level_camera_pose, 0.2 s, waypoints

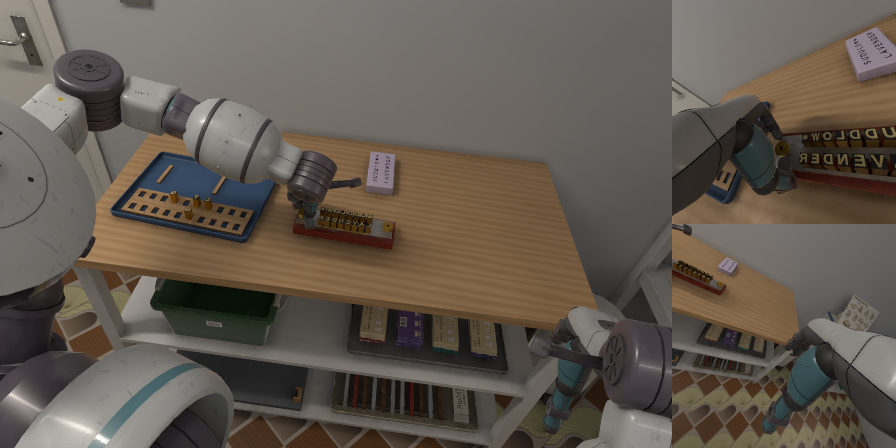R 355 594 328, 0 100 0, 43 0 90, 119, tips 21 -13 152, 30 130 154, 6 130 155. L -33 795 859, -1 100 3, 34 4 -94, 20, tips 24 -30 133, 25 -86 135, 9 -54 93. Base. Camera 831, 4 69 72, 100 -6 0
R589648332500600500543500590119t500500500i500500500m500500500 L492699465499600503534504406020t500500500i500500500m500500500 B500500500

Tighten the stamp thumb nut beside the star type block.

L492700465499600503534504406021i500499500m499500500
